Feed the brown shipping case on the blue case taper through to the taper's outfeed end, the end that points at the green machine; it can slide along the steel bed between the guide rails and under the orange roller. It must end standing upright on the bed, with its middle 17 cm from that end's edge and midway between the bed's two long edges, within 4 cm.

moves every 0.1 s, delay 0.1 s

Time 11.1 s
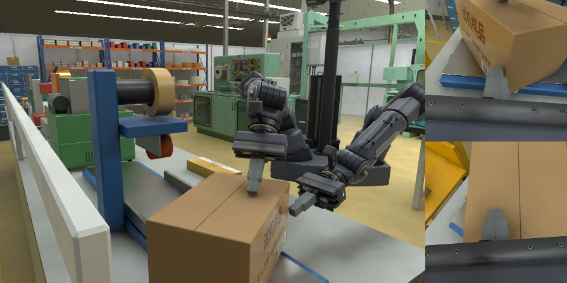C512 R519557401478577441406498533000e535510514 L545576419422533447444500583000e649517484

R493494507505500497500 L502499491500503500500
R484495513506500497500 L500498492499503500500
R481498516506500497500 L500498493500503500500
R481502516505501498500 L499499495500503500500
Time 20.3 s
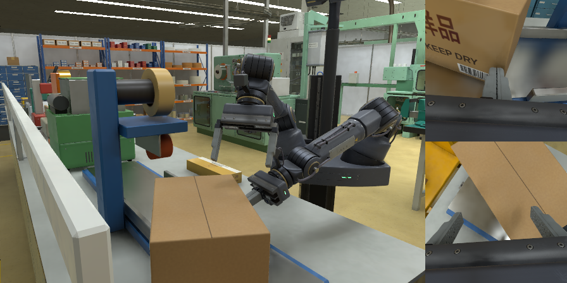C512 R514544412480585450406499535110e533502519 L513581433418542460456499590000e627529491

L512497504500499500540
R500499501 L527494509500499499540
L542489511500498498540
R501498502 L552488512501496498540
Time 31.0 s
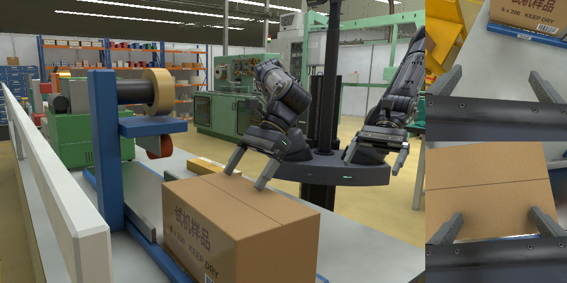C512 R515557419446578468449500586110e547498515 L600557444444562445431501572110e676472519

R488520503501499498500
R487521507501498499500
R486521512
R484521517501497498500
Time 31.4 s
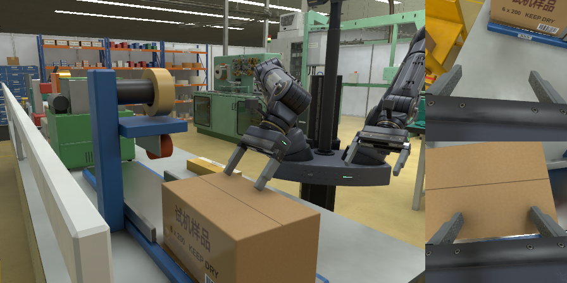C512 R515557420446578468449500586109e546498516 L601558444444562445430500572110e676472519

R483521521502497498500 L498499501
R484521523502498498500
R483521524 L499499501
R483521525 L499499501
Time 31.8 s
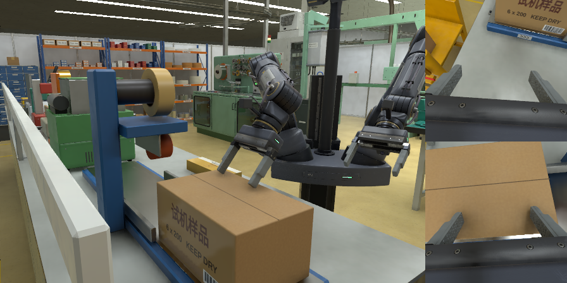C512 R512557425447577464444500583109e543492522 L600558444444562445431500572110e676472518

R480521529503503497500
R476521533
R473521537
R471521540503505497500
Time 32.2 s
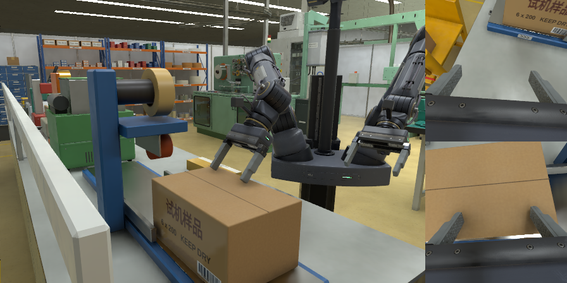C512 R507557432447576463443500582109e539487529 L600558444444562445431500572110e676472519

R470521541
R470521543
R469521544
R468521545
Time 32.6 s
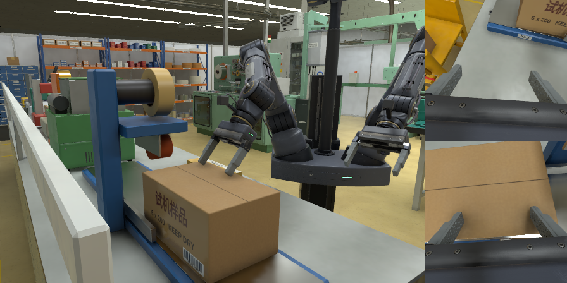C512 R499557445447576463443500582108e536481539 L600558444443562445431500572110e676472519

R468521545
R469521545
R468521546
R468521546
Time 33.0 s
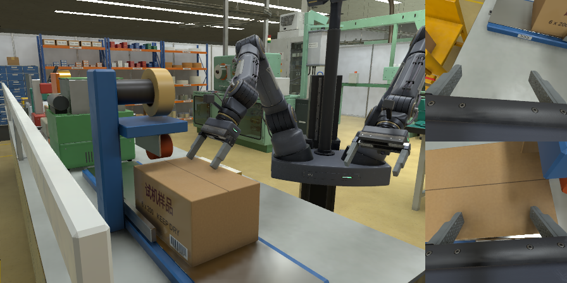C512 R490557459447576463442500582108e533476549 L600558444443562445431500572110e676472519

R468521546
R469521545
R468521547
R468521548
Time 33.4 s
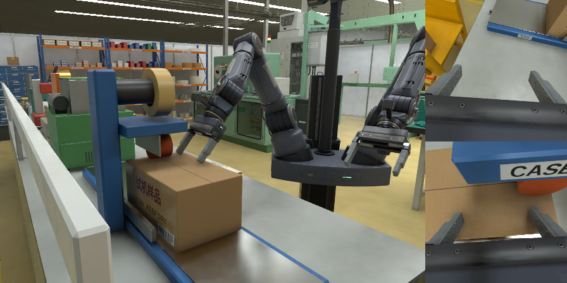C512 R480557473447576462442500581108e532473559 L601558444443562445431500572110e676472519

R469521548503506496500
R469521547
R470521547
R470520547
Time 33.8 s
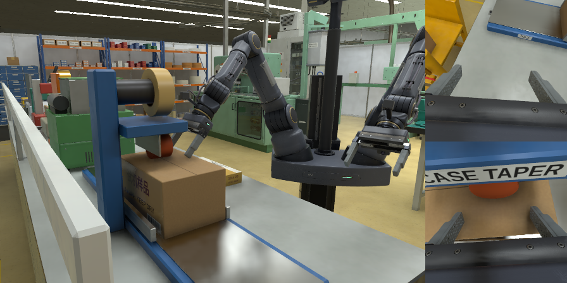C512 R471557487447576462442500582108e532471568 L600558444443562445431500572110e676472519

R471520547
R470520548
R471521547
R471521547
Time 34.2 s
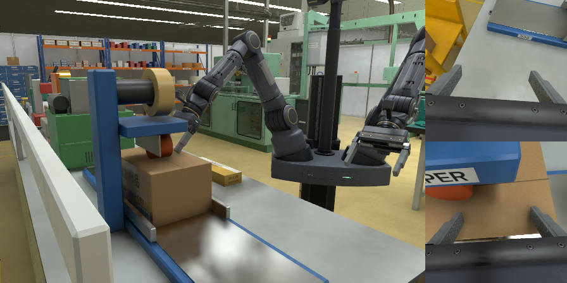C512 R461557501447576462442500582108e532470575 L600558444443562445431500572110e676472519

R471521547
R471521548
R471521548
R471521549
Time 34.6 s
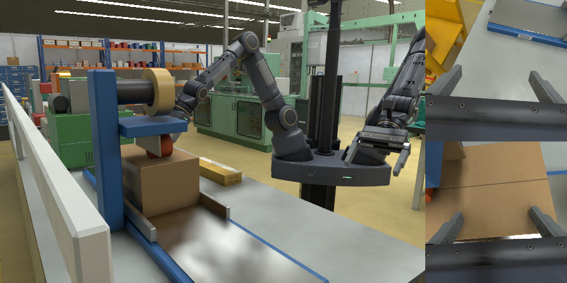C512 R452557515447576463443500582109e532470580 L601558444443562445431500572110e676472519

R472521548
R473521548
R473521548
R473521548
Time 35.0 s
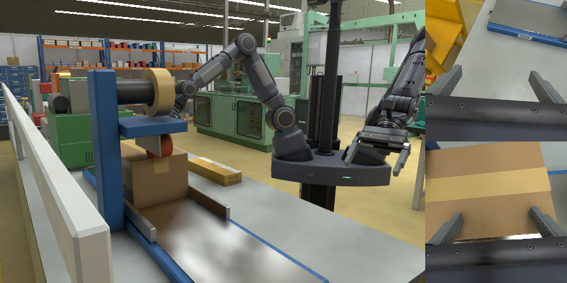C512 R442557529447576463443500582109e530471585 L600558444443562445431500572110e676472519

R473521548
R474521548
R474521548
R475521547
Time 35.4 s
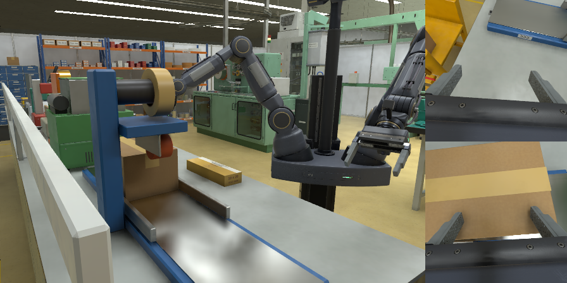C512 R433557544447576463443500582109e526474590 L600558444443562445431500572110e676472519

R474521547
R474521546
R475521545
R478521542
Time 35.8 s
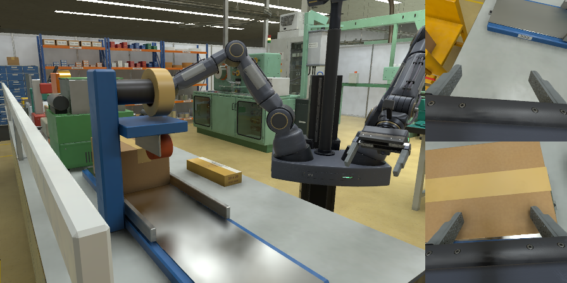C512 R423557558447577463443500582109e522478596 L601558444443562445431500572110e676472519

R481521537502504497500
R485521530
R490521523
hold
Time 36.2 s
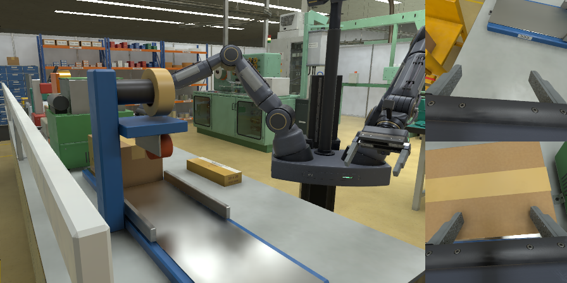C512 R416557569447577464443500582109e518482600 L601558444443562445431500572110e676472519

hold
hold
R499506507502503497500
R502491505502502497500
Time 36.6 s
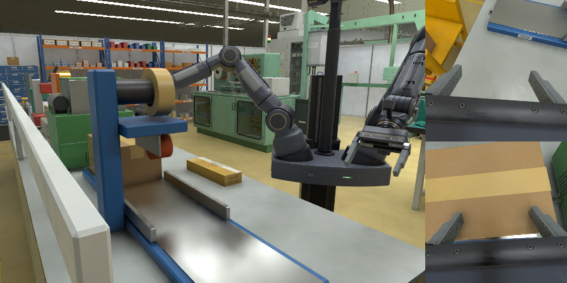C512 R416557570447577464444500583109e518482600 L601558444444562445431500572110e676472519

R511473508
R521457511
R531462516
R535473520 L503500500
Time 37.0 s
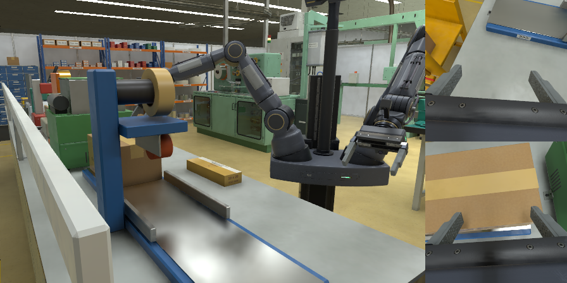C512 R421546574448578466445500583110e524476598 L600557444444562445431501572110e677472519

R529483518
R519491513
R509496508
hold
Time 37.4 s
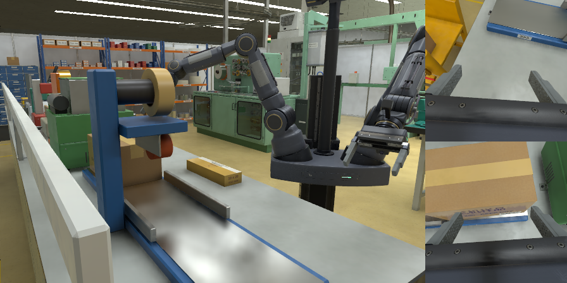C512 R431539580448578466445500583110e535469593 L600557444444562445431501572110e677472519

hold
hold
hold
hold
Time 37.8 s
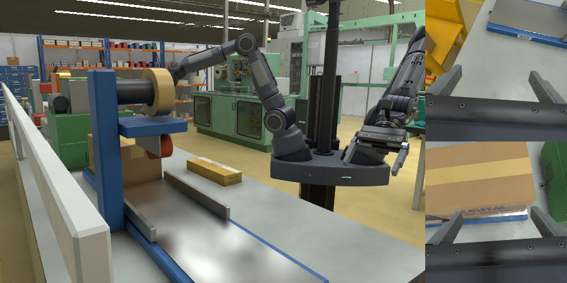C512 R431539581448579466445500583110e536469593 L600557444444562445431501572110e677472519

hold
hold
hold
hold
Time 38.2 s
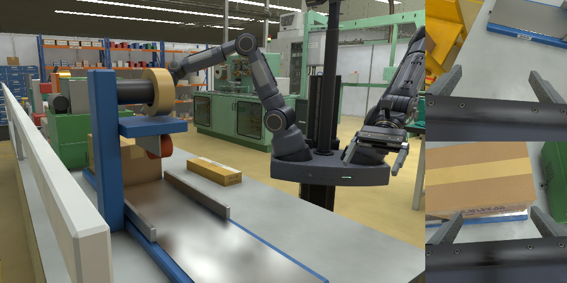C512 R431539581448579466445500583110e536469593 L600558444444562445431501572110e677472519

done
